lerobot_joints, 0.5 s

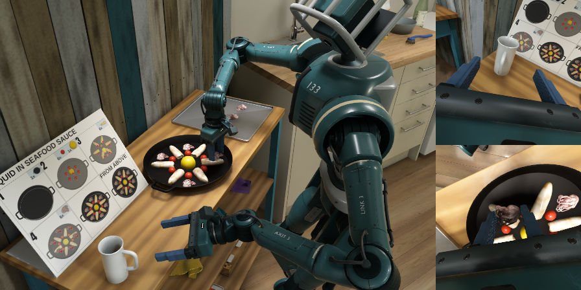R joints 85 36 -100 113 81 -80 111, 386 -114 73, -1 -1 -100, 54 84 -2, 42. L joints 1 72 -30 124 -24 -42 -87, 496 339 135, 97 2 -25, 2 -100 1, 94. Torso joints 442. Base. Camera 334 1002 871, 3 -83 -56, -100 -4 -1
{"right_j1.pos": 84.7, "right_j2.pos": 36.3, "right_j3.pos": -100.3, "right_j4.pos": 113.4, "right_j5.pos": 81.3, "right_j6.pos": -80.1, "right_j7.pos": 110.8, "right_grip.pos": 39, "left_j1.pos": 0.7, "left_j2.pos": 71.6, "left_j3.pos": -29.9, "left_j4.pos": 124.0, "left_j5.pos": -23.6, "left_j6.pos": -42.3, "left_j7.pos": -87.4, "left_grip.pos": 85, "t1.pos": 442.2, "forward.pos": 0.0, "left.pos": 0.0, "turn_left.pos": 0.0}

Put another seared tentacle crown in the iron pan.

{"right_j1.pos": 78.1, "right_j2.pos": 30.9, "right_j3.pos": -102.7, "right_j4.pos": 107.4, "right_j5.pos": 74.7, "right_j6.pos": -75.6, "right_j7.pos": 113.1, "right_grip.pos": 49, "left_j1.pos": 0.6, "left_j2.pos": 71.7, "left_j3.pos": -29.8, "left_j4.pos": 124.0, "left_j5.pos": -23.7, "left_j6.pos": -42.2, "left_j7.pos": -87.3, "left_grip.pos": 85, "t1.pos": 442.2, "forward.pos": -0.1, "left.pos": 0.0, "turn_left.pos": 0.0}
